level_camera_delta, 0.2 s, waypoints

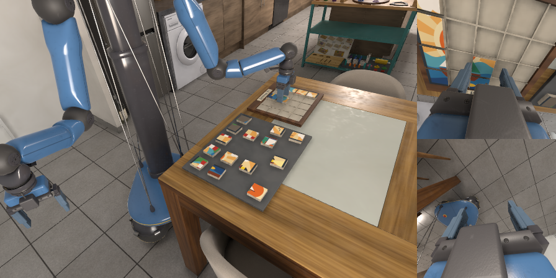R -522 597 421, 0 100 0, -87 0 -49, 94. L 317 651 1079, 0 100 0, -57 0 -82, 66. Base. Camera 1452, -5 64 77, 100 8 0

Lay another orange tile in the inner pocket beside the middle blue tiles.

R500499500 L480480470500487500500 B500500500
